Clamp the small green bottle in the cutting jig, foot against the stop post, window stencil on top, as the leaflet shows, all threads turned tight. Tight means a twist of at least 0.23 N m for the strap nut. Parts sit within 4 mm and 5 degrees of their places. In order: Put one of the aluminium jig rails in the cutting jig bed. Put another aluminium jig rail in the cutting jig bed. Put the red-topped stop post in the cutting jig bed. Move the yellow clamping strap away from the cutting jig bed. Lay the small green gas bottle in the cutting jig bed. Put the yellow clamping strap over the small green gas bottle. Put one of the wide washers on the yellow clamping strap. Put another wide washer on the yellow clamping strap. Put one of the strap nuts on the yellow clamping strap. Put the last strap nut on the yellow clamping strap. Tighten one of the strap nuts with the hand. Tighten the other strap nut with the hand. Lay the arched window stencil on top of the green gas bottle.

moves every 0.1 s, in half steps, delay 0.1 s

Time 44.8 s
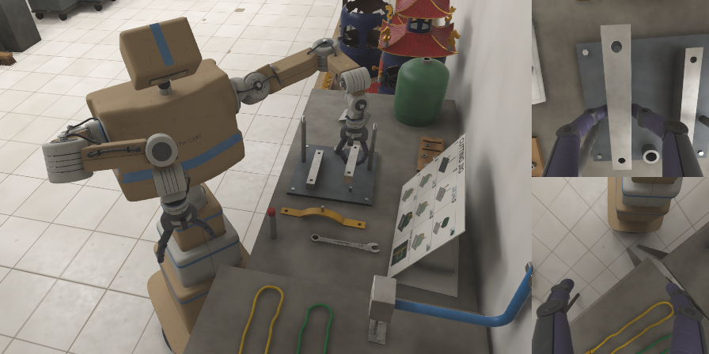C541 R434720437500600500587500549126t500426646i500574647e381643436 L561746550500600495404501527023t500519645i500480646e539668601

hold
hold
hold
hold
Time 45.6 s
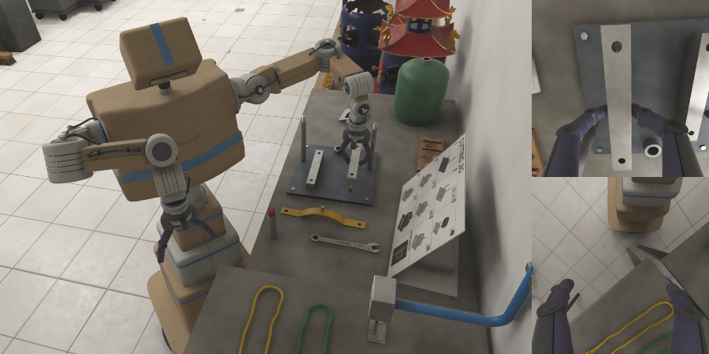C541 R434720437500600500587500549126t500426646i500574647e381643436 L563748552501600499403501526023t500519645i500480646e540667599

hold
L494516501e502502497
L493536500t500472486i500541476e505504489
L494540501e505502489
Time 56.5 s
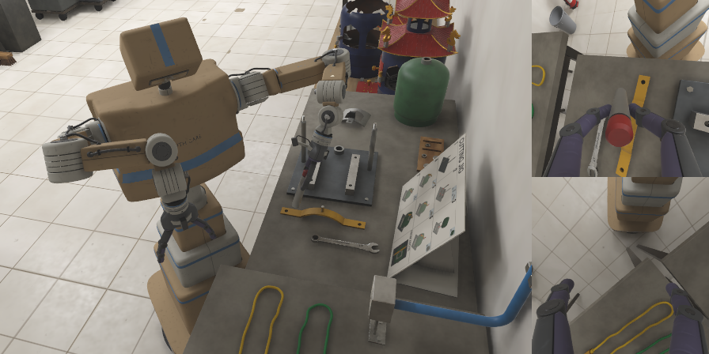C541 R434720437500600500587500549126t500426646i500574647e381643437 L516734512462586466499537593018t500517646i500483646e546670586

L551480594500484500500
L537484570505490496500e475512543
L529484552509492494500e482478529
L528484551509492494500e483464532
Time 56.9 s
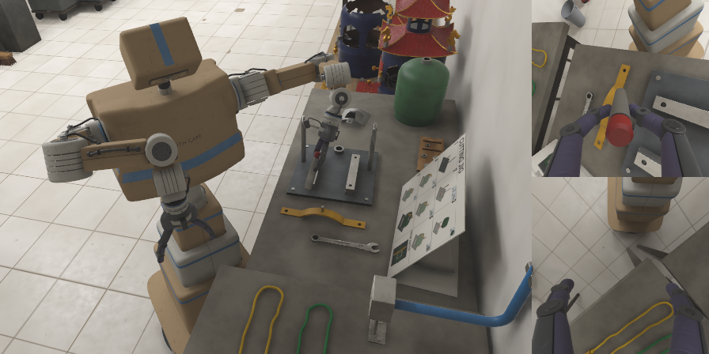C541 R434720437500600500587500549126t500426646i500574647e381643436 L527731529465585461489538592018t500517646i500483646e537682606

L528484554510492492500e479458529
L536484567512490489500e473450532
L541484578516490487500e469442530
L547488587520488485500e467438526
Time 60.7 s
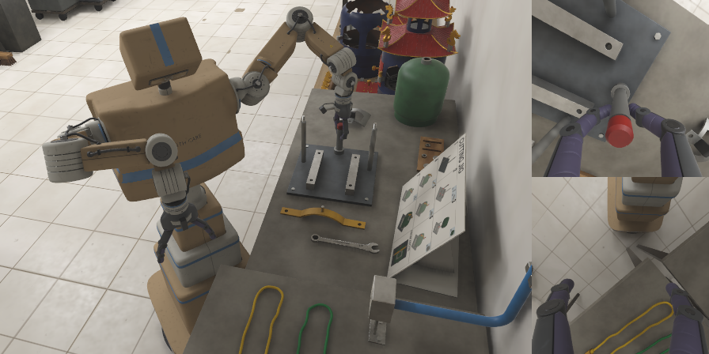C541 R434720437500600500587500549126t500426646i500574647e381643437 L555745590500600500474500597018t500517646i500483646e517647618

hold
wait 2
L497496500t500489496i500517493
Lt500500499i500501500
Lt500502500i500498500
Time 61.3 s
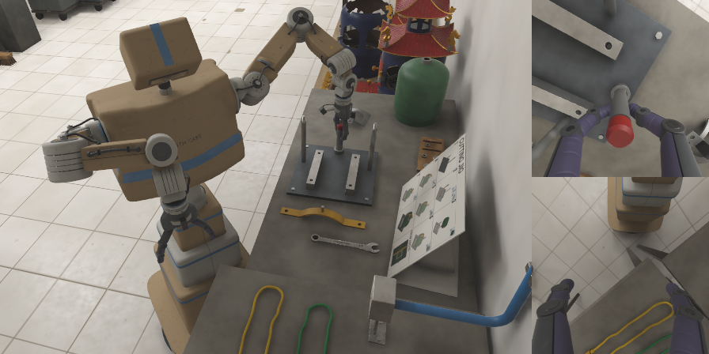C541 R434720437500600500587500549126t500426646i500574647e381643437 L555746590500600500474500597019t500518646i500483646e517648618

Lt500504500i500496500
L496492502t500508500i500492500
L496482502t500508500i500492500
L497456500t500505500i500495500
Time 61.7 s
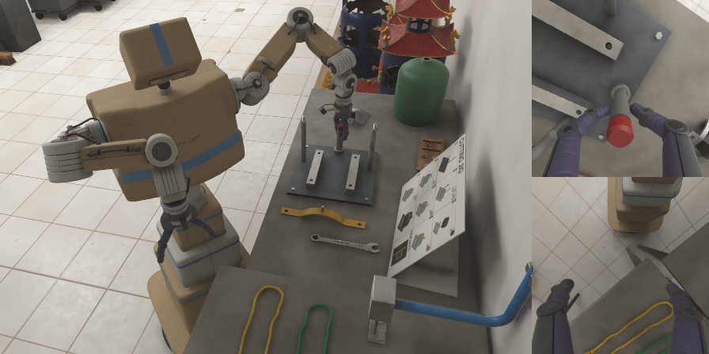C541 R434720437500600500587500549126t500426646i500574647e381643437 L555745590500600500474500597029t500523646i500478647e517647618

L498430499t500501500
L497416500
L497420500
L497450500
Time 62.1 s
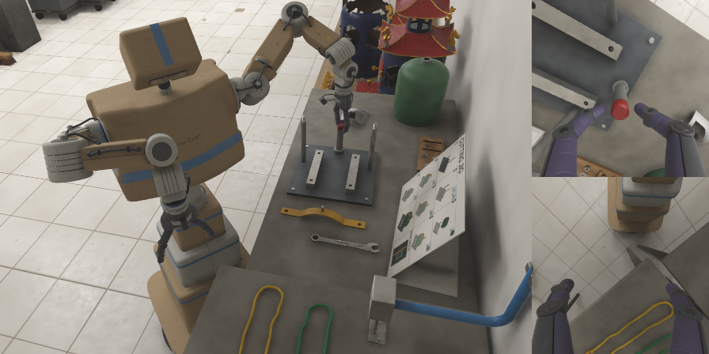C541 R434720437500600500587500549126t500426646i500574647e381643437 L555733590500600500474500597038t500528646i500473647e513642618

L497480500
hold
hold
L480480459492504504500t500504500i500495500
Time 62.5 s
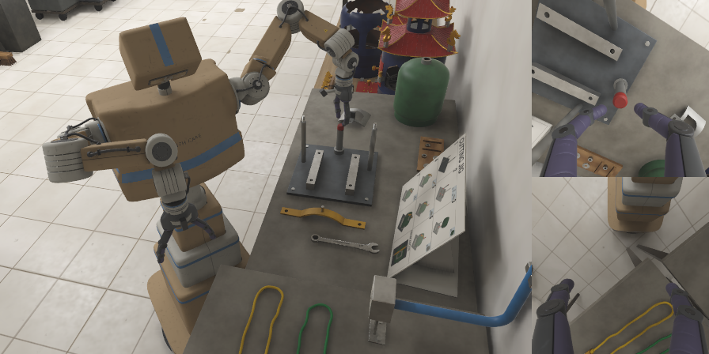C541 R434720437500600500587500549126t500426646i500574647e381643437 L555727590500600500474500597038t500528646i500473647e511639617

L462464415484508508500
L455472393479510509500
L457492387474512509500
L463516386471514507500t500501500
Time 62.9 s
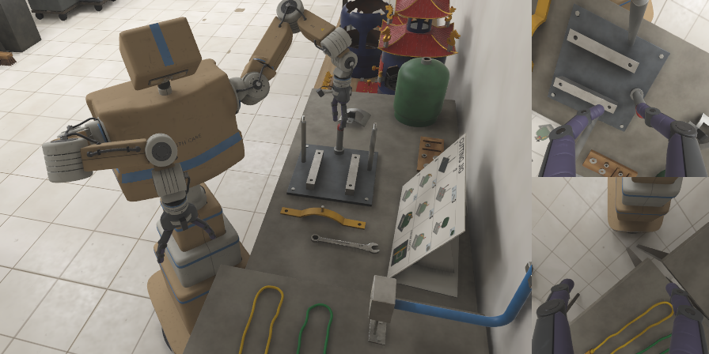C541 R434720437500600500587500549126t500426646i500574647e381643437 L550723576496600491479508597046t500531646i500469647e512639616

L468534389469516505500
L471546392471516504500
L474550391472516502500
L474550391474516502500
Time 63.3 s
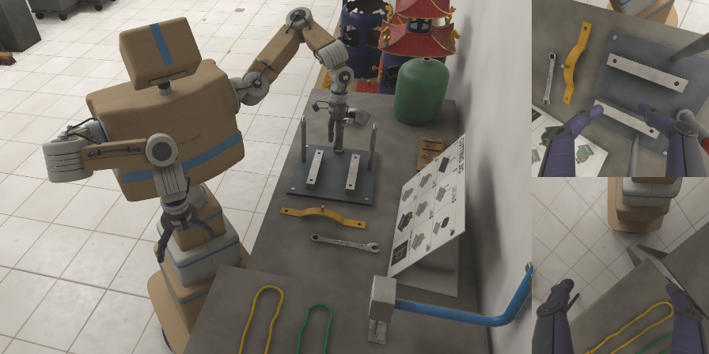C541 R434720437500600500587500550126t500426646i500574647e381643437 L543729552490596473489526596047t500532646i500468647e520649616

L472548390478516499500
L471542384485518494500
L472532390493520493500
L478518421500516493500
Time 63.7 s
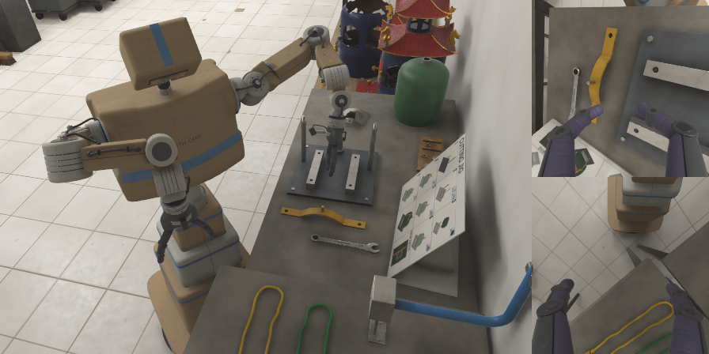C541 R434720437500600500587500549126t500426646i500574647e381643437 L538740529486591461500539592047t500532646i500468647e534662608

L485506452505510493500
L488498472509506494500e529556442
L488496475512506494500e528540432
L487496469512508494500e525518430
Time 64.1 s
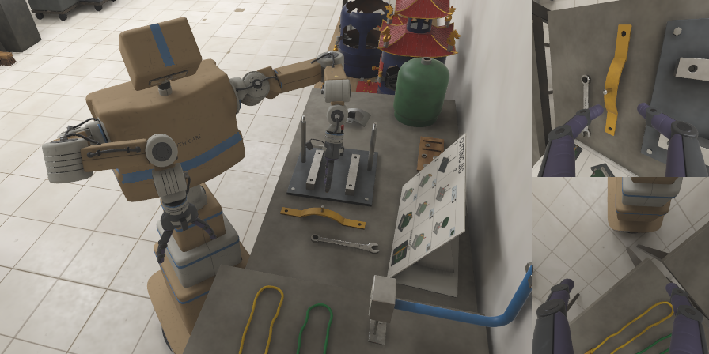C541 R434720437500600500587500550126t500426646i500574647e381643437 L535743516486592465510537592047t500532646i500468647e543678594

L489494470510508492500e522494434
Re503500502 L491494474510508492500e515474440
L491494474513508492500e515466437
L485506470524512487500e513454402
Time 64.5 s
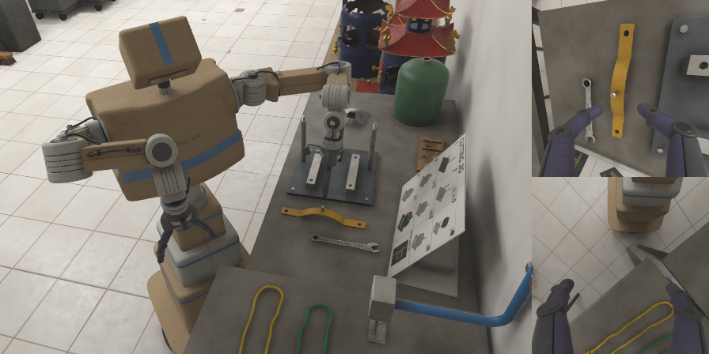C541 R434720437500600500587500549126t500426646i500574647e381643436 L533742510489596473517529594047t500532646i500468647e548678581

L481518465537518482500e504438359
L484520467541516480500e486434346
L493510483526508487500
L495502497512504494500
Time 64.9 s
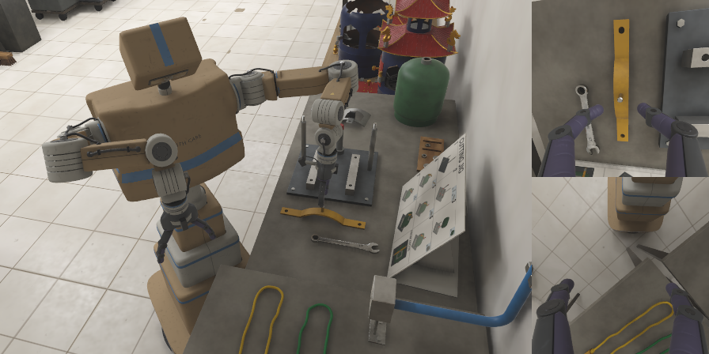C541 R434720436500600500587500549126t500426646i500574647e381643437 L531746504497600495529505596047t500532646i500468647e548666556

L497498505
hold
L496502502
L496522502e503506500
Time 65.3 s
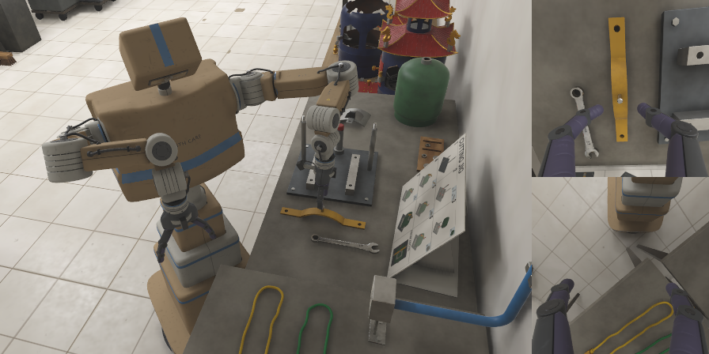C541 R434720437500600500587500550126t500426646i500574647e381643437 L530746504500600501530499595047t500532646i500468647e547665551

L497544505497500500500e500508497
L497550505e499508494
L498544503e496506488
L497534500
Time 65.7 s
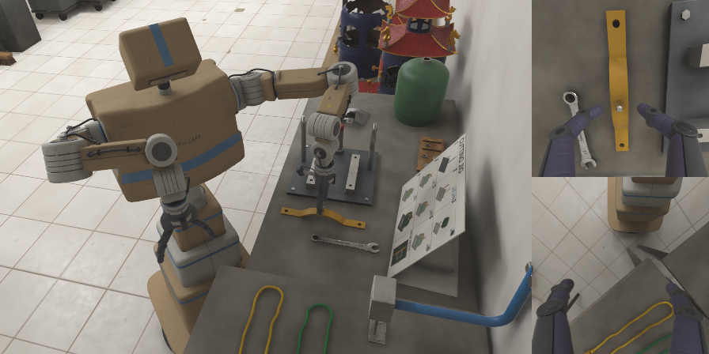C541 R434720437500600500587500549126t500426646i500574647e381643437 L530754504500600500530500595047t500532646i500468647e547666551

L497522500
L497510500
hold
hold
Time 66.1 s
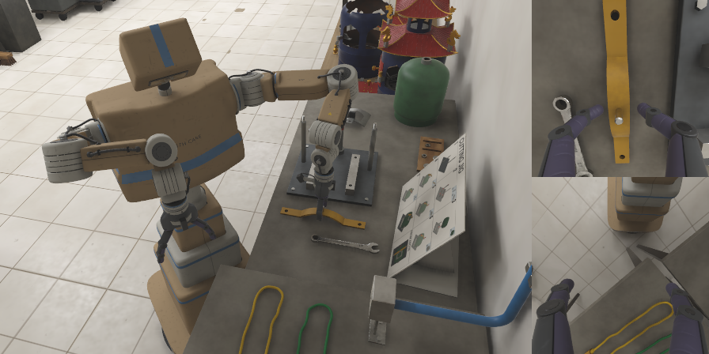C541 R434720437500600500587500549126t500426646i500574647e381643437 L530760504500600500530500595047t500532646i500468647e547668550

Lt500499500i500502500
Lt500495500i500505500
Li500505500
Lt500495500i500506500
Lt500495500i500506500
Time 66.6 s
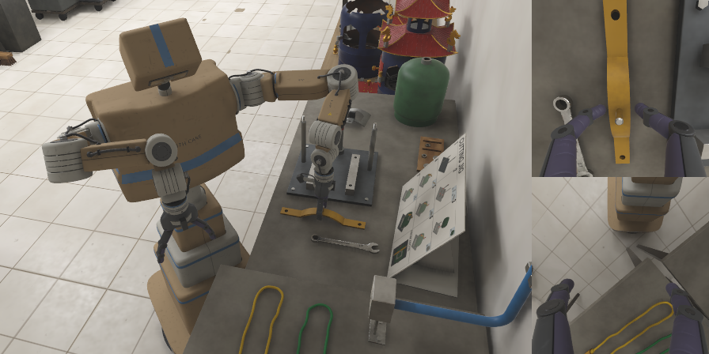C541 R434720437500600500587500549126t500426646i500574647e381643437 L530760504500600499530501595039t500528646i500472647e547668550

Lt500495500i500506500
Lt500495500i500506500
Lt500495500i500501500
Lt500495500
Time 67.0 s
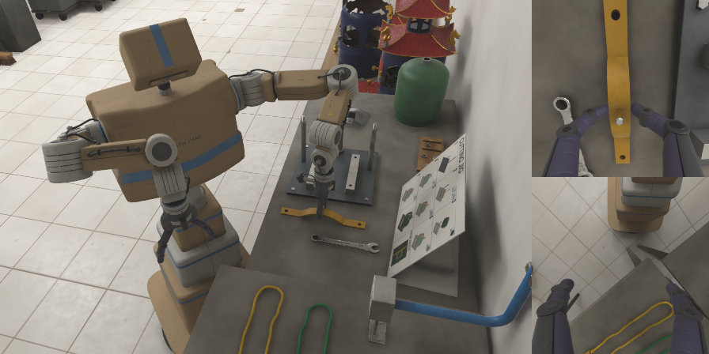C541 R434720437500600500587500549126t500426646i500574647e381643437 L530760504500600499530501595028t500522646i500477647e547668550

Lt500495498i500510497
Lt500487495i500524491
Lt500479490i500535483
Lt500478490i500536482
L498492503t500477489
L498484503
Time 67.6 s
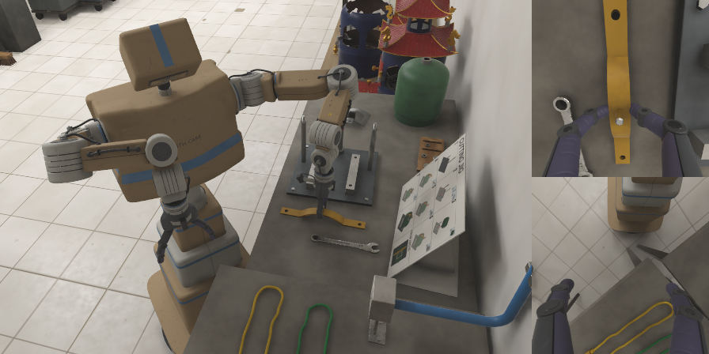C541 R434720437500600500587500549126t500426646i500574647e381643437 L530760504500600500530501595024t500519646i500479646e547668550

L497464500
L496442499e493462500
L497444500e491458499
L497466500
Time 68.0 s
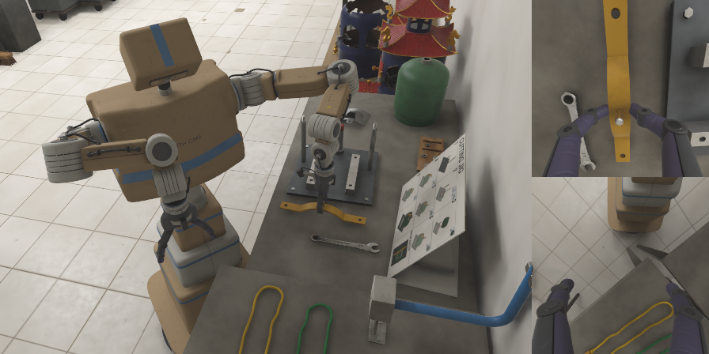C541 R434720437500600500587500550126t500426646i500574647e381643437 L530753504500600499530501595023t500519645i500479646e547664551

hold
hold
L496494495
L490488466
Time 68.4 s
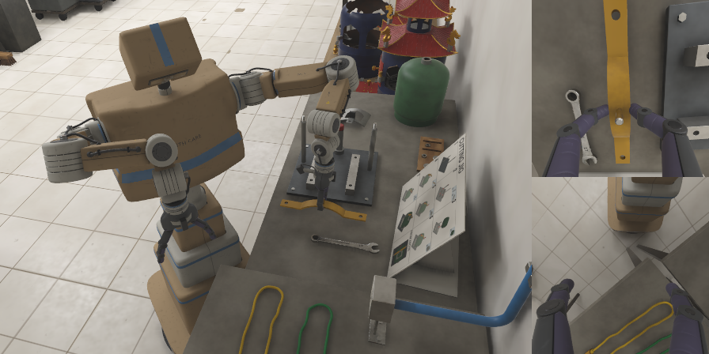C541 R434720437500600500587500549126t500426646i500574647e381643437 L530751504500600500530501595023t500519645i500479646e546661551

L486484434
L482488411
L480494403
L478496399
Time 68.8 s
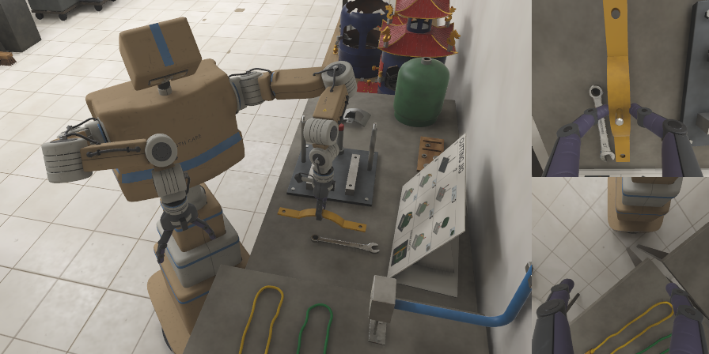C541 R434720437500600500587500549126t500426646i500574647e381643437 L528750490500600500530500595023t500519645i500479646e542660540

L480496400
L480498400
L480500403
L484514425
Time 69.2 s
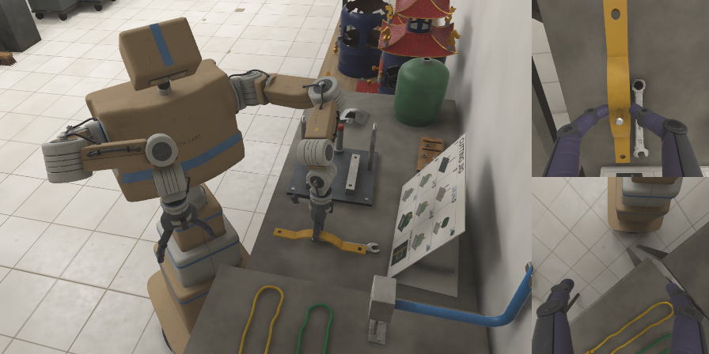C541 R434720437500600500587500550126t500426646i500574647e381643437 L524750468499600500530500595023t500519645i500479646e532661521

L487528445
L495534469
L495532482
L499522494
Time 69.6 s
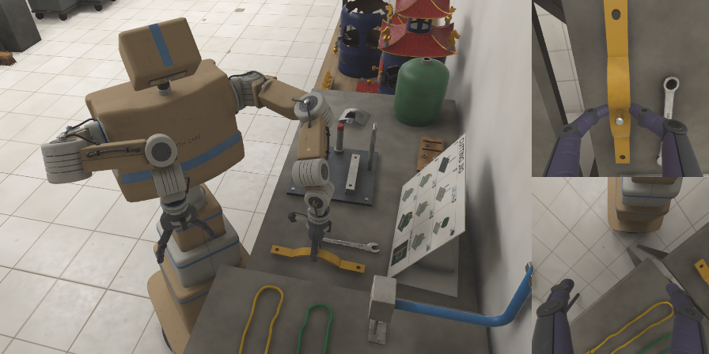C541 R434720437500600500587500550126t500426646i500574647e381643437 L522757458499600500530500595023t500519645i500479646e522667509

L498514499
L498504503
hold
hold
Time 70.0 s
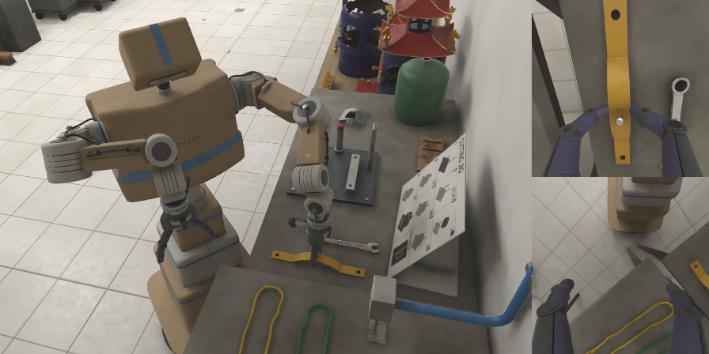C541 R434720437500600500587500550126t500426646i500574647e381643437 L522760457500600500530500595023t500519645i500479646e520670508

hold
L498500503t500488496i500519493
L498498503500502500500t500499500i500501500
L498494503t500502500i500498500e493496495
L498490503t500504500i500496500e493490495
L498474503t500508500i500493500
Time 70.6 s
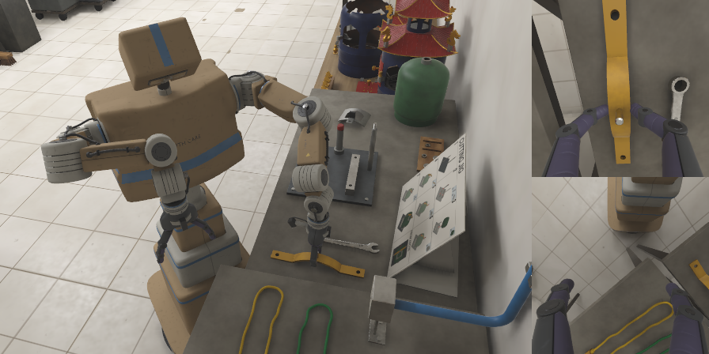C541 R434720437500600500587500549126t500426646i500574647e381643437 L522760457500600500531501595027t500521646i500477647e521669508

L498456503t500508500
L498444503500498500500t500505500i500496500
L498440503
L499462504
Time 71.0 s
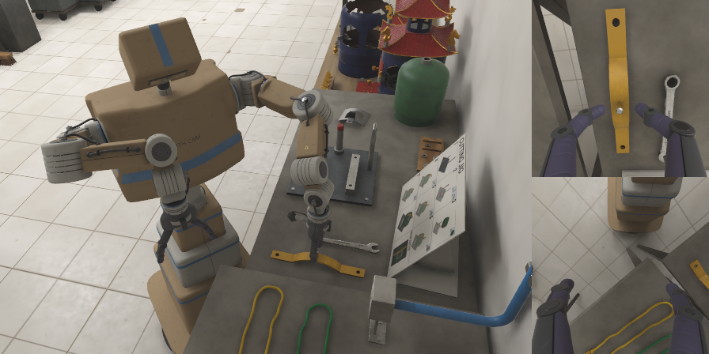C541 R434720437500600500587500550126t500426646i500574647e381643437 L521752457500600499531501595042t500529646i500471647e521664509

L498482503
hold
hold
hold
hold
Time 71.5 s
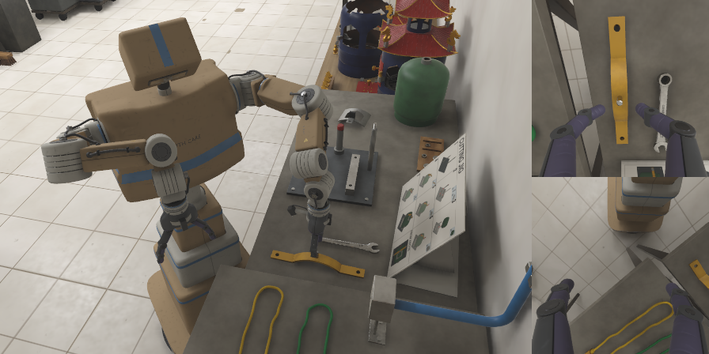C541 R434720437500600500587500549126t500426646i500574647e381643437 L522748457500600500530500595042t500529646i500471647e520661510

L499498504
hold
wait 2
R525496468498486482500t500512500i500488500e483496496 L513450485480524493500t500507500i500494500
R552494434499472463500e466500486 L528402464459548488500
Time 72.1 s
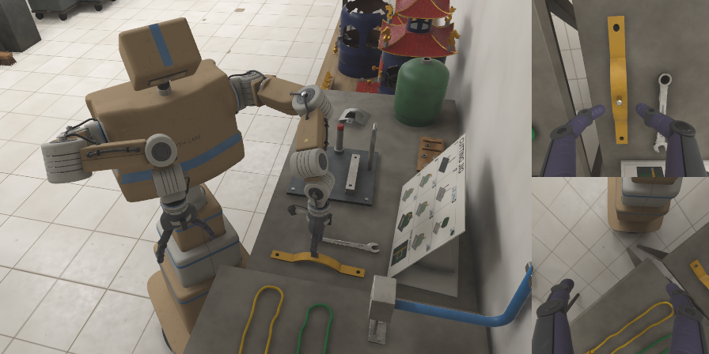C541 R434720437500600500587500549126t500426646i500574647e381643437 L522748457500600500530500595042t500529646i500471647e520661510

R562490419498468454500t500510499i500490499e462514478 L533380457452558486500t500505500
R564490416496468453500t500507499i500490499 L534382455450558484500
R566492417493468454500t500506500i500489500 L535384454448556480500
R566494417492466453500t500506500i500488500 L535384454447554478500
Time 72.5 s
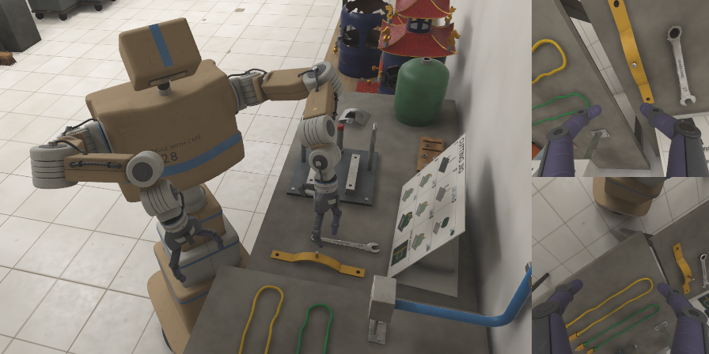C541 R447719421527596502571478567103t500440646i500559647e374645433 L528726447503594467564523573054t500536646i500465647e530650524

R567496415488466450500t500506500i500488500 L535384454445554474500e532486566
R566502419485466448500t500507500i500488500 L536388449444552473500e529500557
R567518429480466445500t500508500i500488500 L540398443440550470500e527518541
R560532442478468448500t500508500i500488500 L541416441442546471500
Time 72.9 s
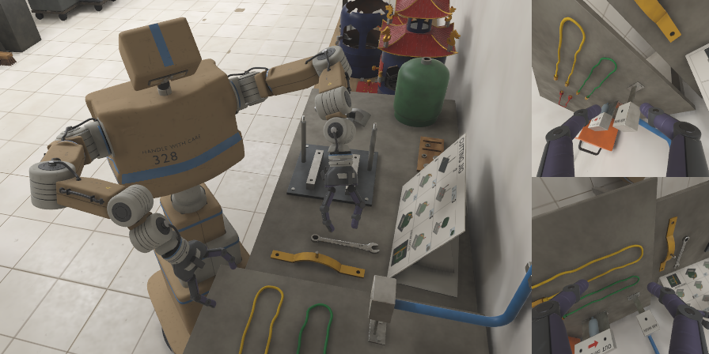C541 R462718404556582507543464583080t500448646i500544647e372655428 L536702436498575434590530532054t500536646i500465647e537646539

R536524466484480464500t500508500i500489500 L528450464462528481500
R512510489t500508500i500495500 L511478488
Rt500508500i500496500 L497492500
R496496502t500511500 L495498504498500499500
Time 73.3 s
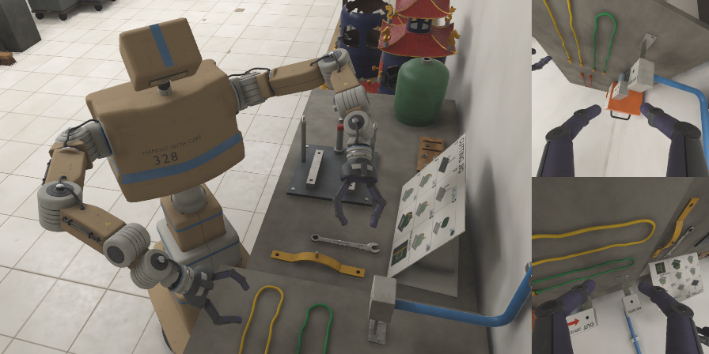C541 R471723396573567509521465591058t500458646i500532647e372666426 L542690427491555417597522504054t500536646i500465647e540651543

Rt500506499i500488497 L496500502
Rt500503500i500499500
Rt500508499i500490498
Rt500503500i500505501
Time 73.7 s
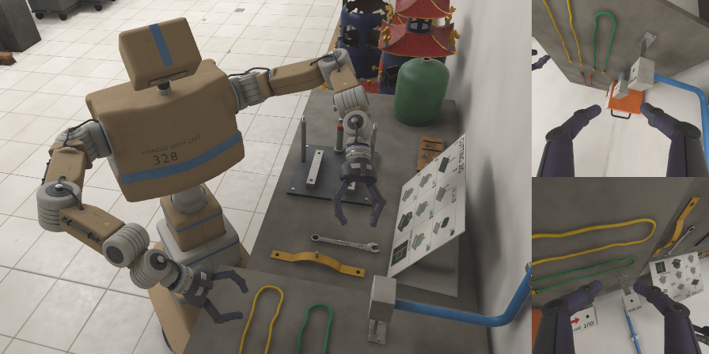C541 R471723396574567509521465591042t500467646i500525645e372666426 L542690427491554417598521504054t500536646i500465647e540651543

R495496504
R494494505t500498501 L496498499
hold
hold
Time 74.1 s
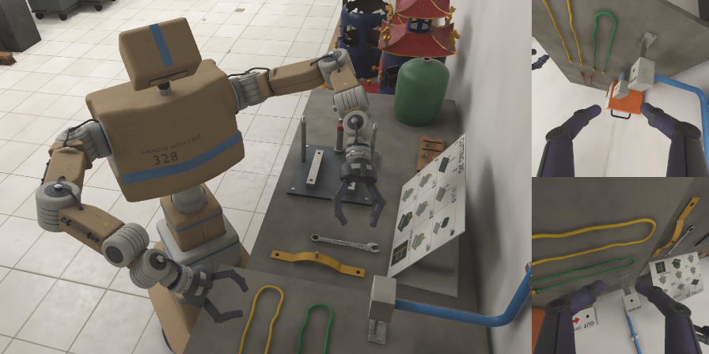C541 R470722397574567508521465591043t500470646i500529646e371666425 L542691427491555417598521504054t500536646i500465647e540651543

hold
B500501502
B500505510
B500511523
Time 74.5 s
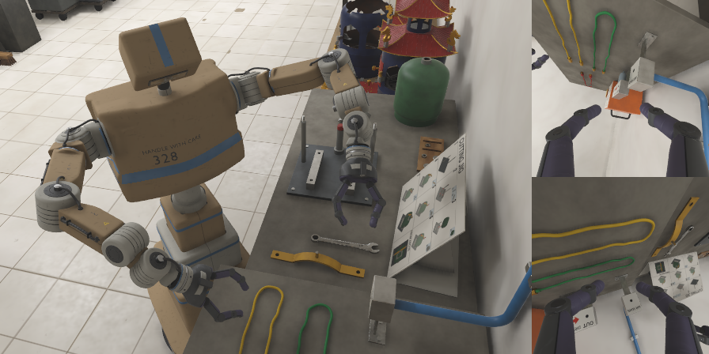C541 R471722397574567509520465592044t500469646i500530646e372666425 L542691427492555417598521504054t500536646i500465647e540651543

B500518537
L503498507 B500525551
B499531562
R499496504 B499535570
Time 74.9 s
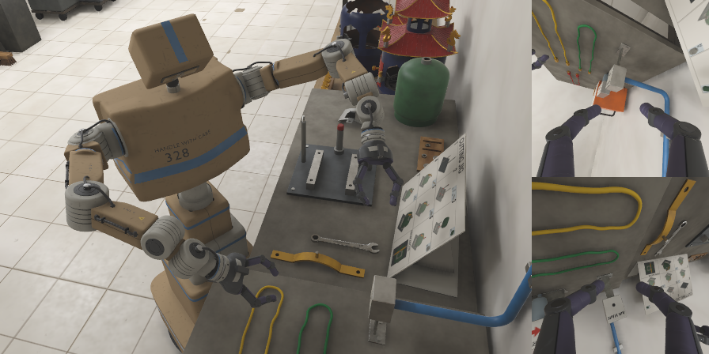C541 R494722409572567518509465593044t500469646i500530646e389666426 L561691448502555416596521516054t500536646i500465647e545651559

B499536574
B499537576
B498537576
B498534569
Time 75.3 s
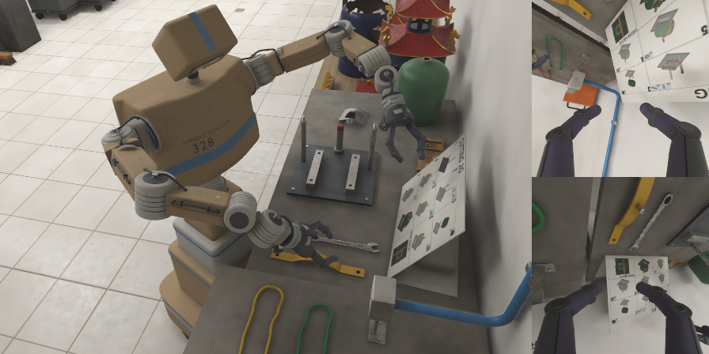C541 R532722438567567533489465593044t500469646i500530646e425666431 L589691491520554418591522536054t500536646i500465647e550651595

B499530561
L494496498500500500500 B500525551
B500519538
B500511523
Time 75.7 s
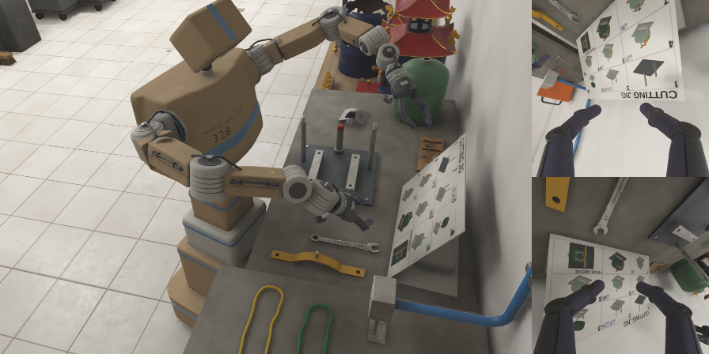C541 R557722467560567543474465590044t500469646i500530646e454666442 L605691528533554423583522551054t500536646i500465647e548651626

L495496497 B500505511
B502504511
B506509522
B510515536
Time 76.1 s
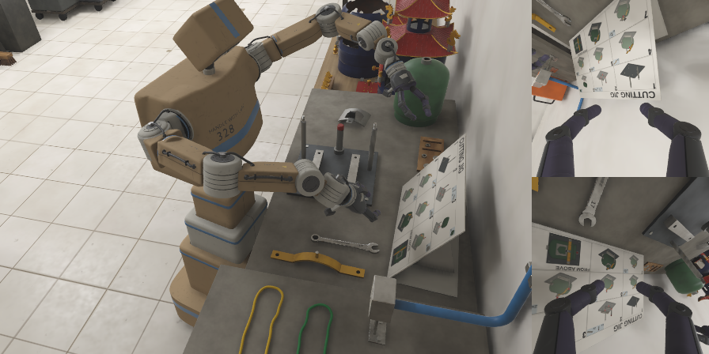C541 R562722473559567546470465589044t500469646i500530646e462666446 L607690537536554424581521554054t500536646i500465647e546651634

B513522550
B515526561
B516529569
B517531574
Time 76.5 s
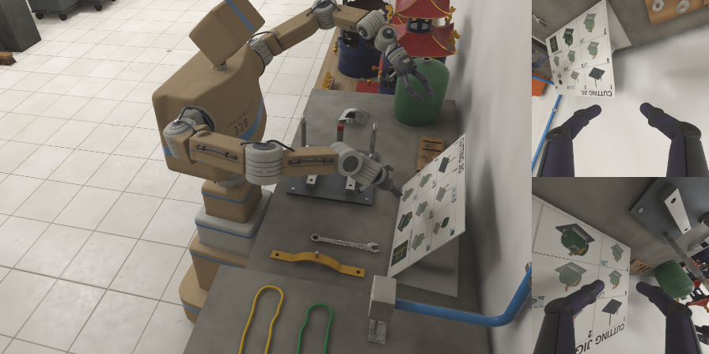C541 R584722500551567555457465583044t500469646i500530646e486666456 L619691569547555431572522566054t500536646i500465647e544651653

B518533577
B518532575
B517530571
B515526561
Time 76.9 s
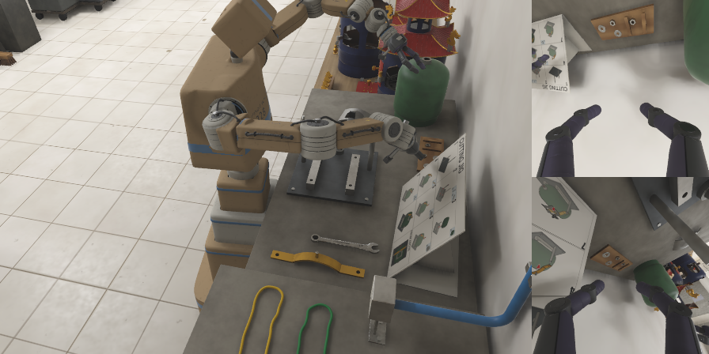C541 R607722542537567564439465572044t500469646i500530646e521666477 L626691617561554443555522580054t500536646i500465647e534651682

B512522551
B509517539
B506510525
hold
